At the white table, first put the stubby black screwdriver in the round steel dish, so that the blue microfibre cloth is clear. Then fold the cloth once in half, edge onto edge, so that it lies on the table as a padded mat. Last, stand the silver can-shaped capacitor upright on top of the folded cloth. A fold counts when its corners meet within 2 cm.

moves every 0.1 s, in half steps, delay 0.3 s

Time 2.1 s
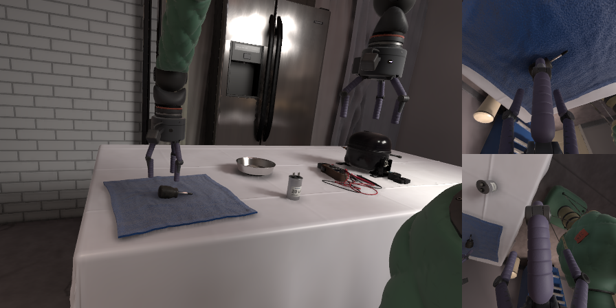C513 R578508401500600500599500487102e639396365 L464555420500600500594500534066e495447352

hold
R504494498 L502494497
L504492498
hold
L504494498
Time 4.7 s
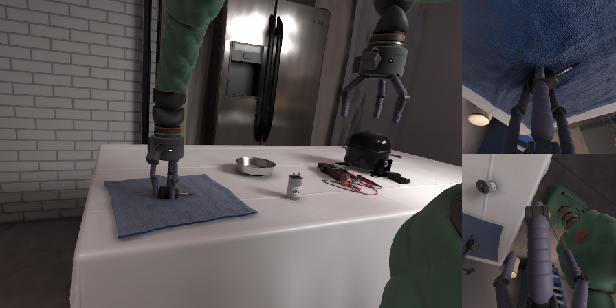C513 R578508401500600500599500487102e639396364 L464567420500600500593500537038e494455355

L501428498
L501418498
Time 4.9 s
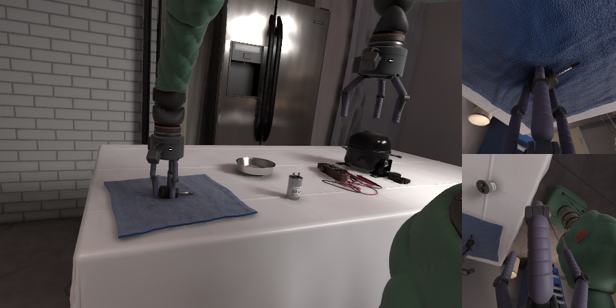C513 R578508401500600500599500487102e639396364 L464565420500600500593500537038e494454354

L503430500
L503452500
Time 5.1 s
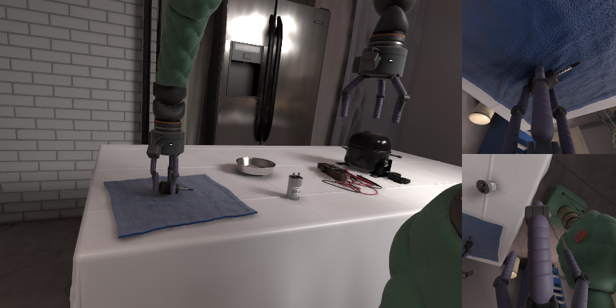C513 R578508401500600500599500487102e639396364 L464559420500600500593500537038e494451354

hold
hold
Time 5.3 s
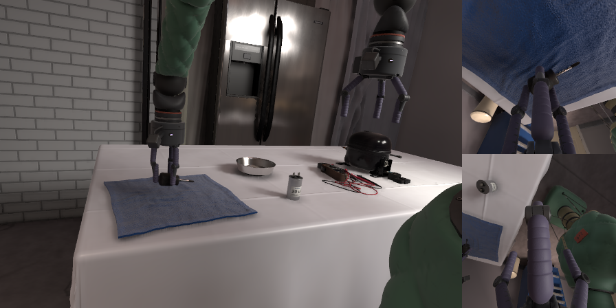C513 R578508401500600500599500487102e639396364 L464553420500600500593500537038e495447352

L501494498
hold
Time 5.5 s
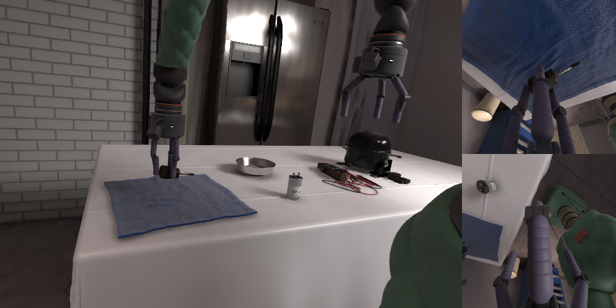C513 R578508401500600500599500487102e639396364 L464552420500600500593500537038e495445352

hold
L512494511503500502500
L525494528506502502500
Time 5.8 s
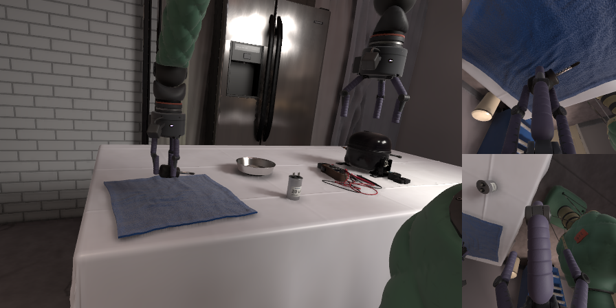C513 R578508401500600500599500487102e639396364 L464552420500600500593500537038e495445352

L548492554513504502500
L564492576518506503500
L580490594522506504500
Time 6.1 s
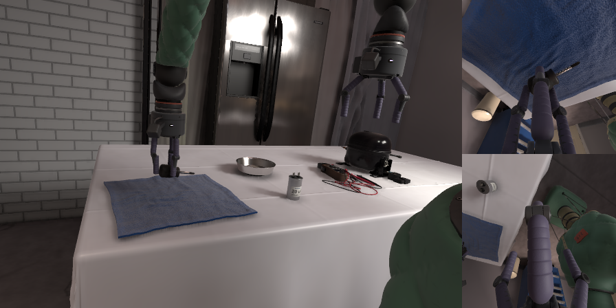C513 R578508401500600500599500487102e639396364 L464552421500600500593500537038e496445352

L589490606524506505500
L594490612526506504500
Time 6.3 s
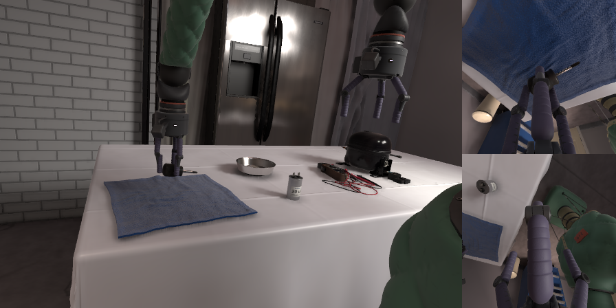C513 R578508401500600500599500487102e639396364 L468552425499600503593499536038e498445354

L596490616526508504500
L596488616526508504500
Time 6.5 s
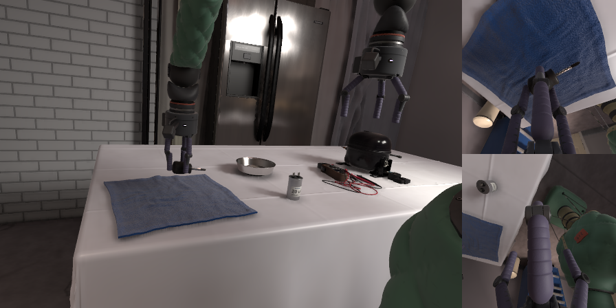C513 R578508401500600500599500487102e639396364 L475551435498599511594498534038e501445357

L596488616528508505500
L596488616528508505500
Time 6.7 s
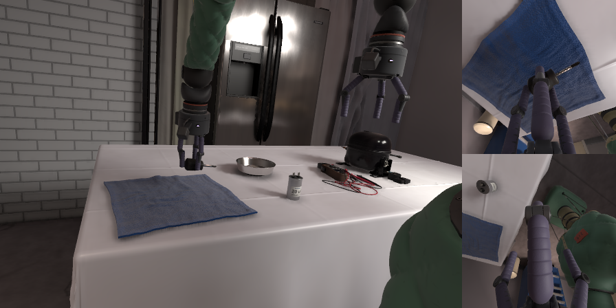C513 R578508401500600500599500487102e639396364 L481551442497599516595497532038e505446360

L596488616528508505500
L596488616528508505500
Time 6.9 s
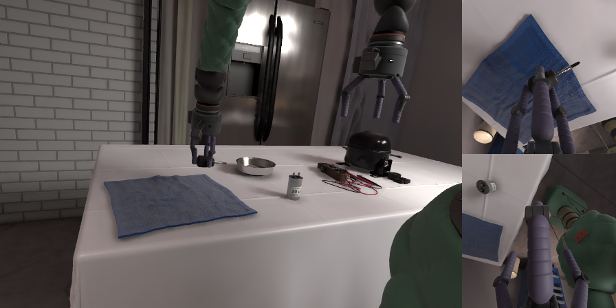C513 R578508401500600500599500487102e639396364 L488550451497597522595496530038e510447364

L596488616528506505500
L596488616528506505500
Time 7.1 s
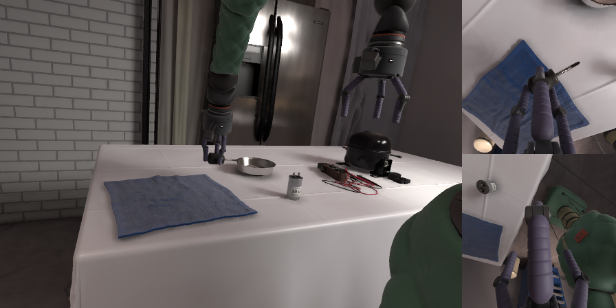C513 R578508401500600500599500487102e639396364 L497550462495595531596496527038e514449367

L595488615527506507500
L591494610527506507500
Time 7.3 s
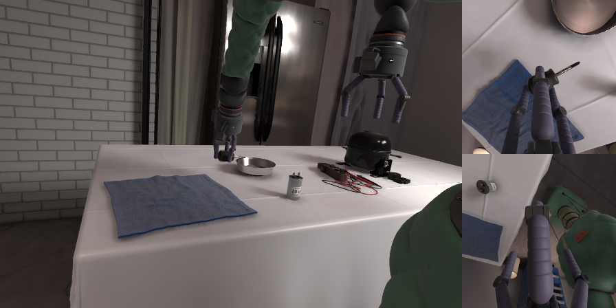C513 R578508401500600500599500487102e639395364 L505549472495592538597495525038e519452371

L584500600524506508500
L567508578521506505500
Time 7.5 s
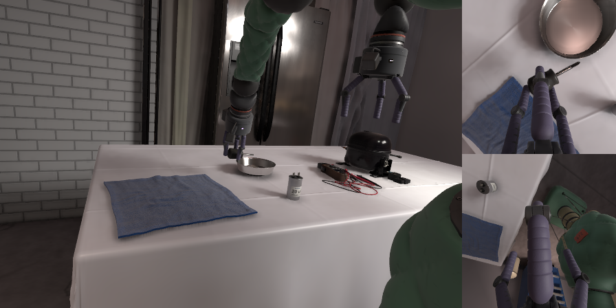C513 R578508401500600500599500487102e639395364 L510549479494590543597495523038e525457375

L548512557516504504500
L525510530
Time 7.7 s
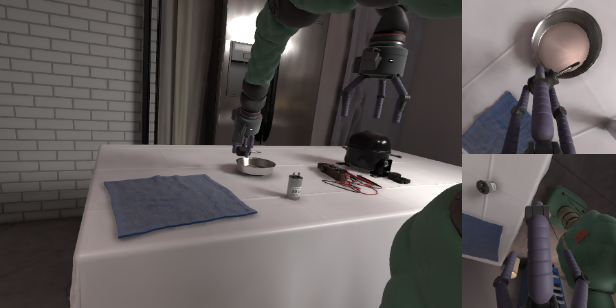C513 R578508401500600500599500487102e639395364 L519549489493586550598496521038e530462378

L512504514
hold
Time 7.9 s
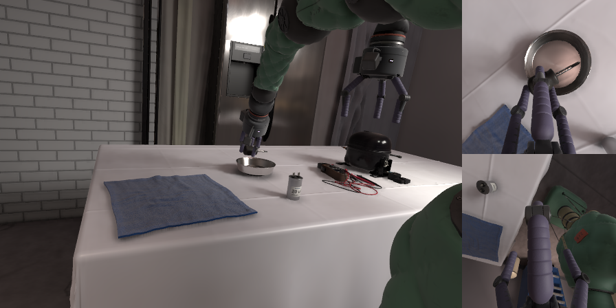C513 R578508401500600500599500487102e639395364 L523549494493584553598496520038e534467380

hold
hold
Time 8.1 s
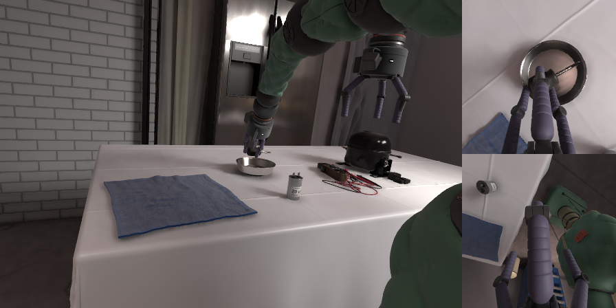C513 R578508401500600500599500487102e639395364 L525551497492583556598496519038e535469381

hold
hold
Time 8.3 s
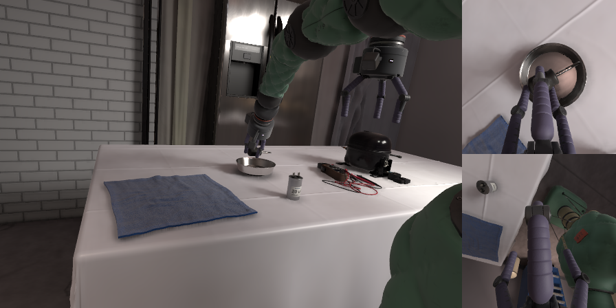C513 R578508401500600500599500487102e639395364 L526551497492582556598496519038e536470381

hold
L498496496
L496496495
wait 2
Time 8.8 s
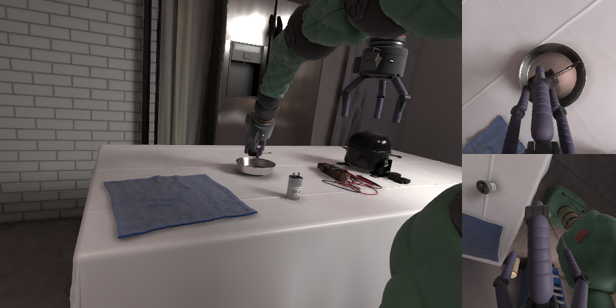C513 R578508401500600500599500487102e639395364 L526551497492582556598496519038e536470381

hold
L501496496
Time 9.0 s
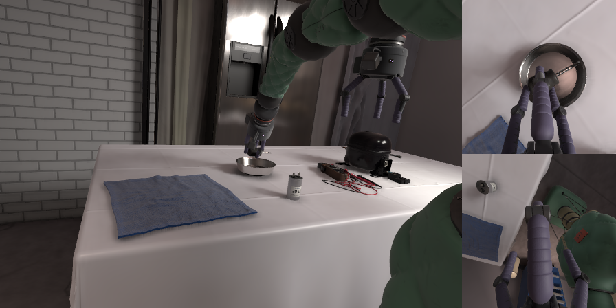C513 R578508401500600500599500487102e639395364 L525551497492582556598496519038e535470381

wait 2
L502510494
L501526491
L501542491501500498500
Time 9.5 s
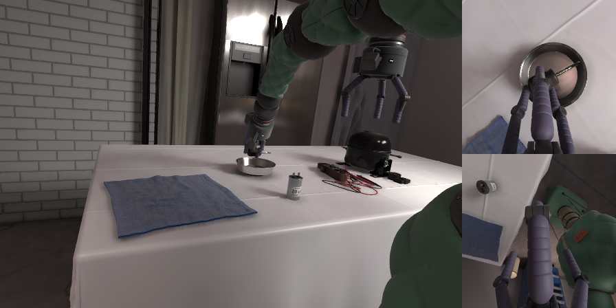C513 R578508401500600500599500487102e639395364 L525551497492582556598496519038e535470381

L500546493
L501542496
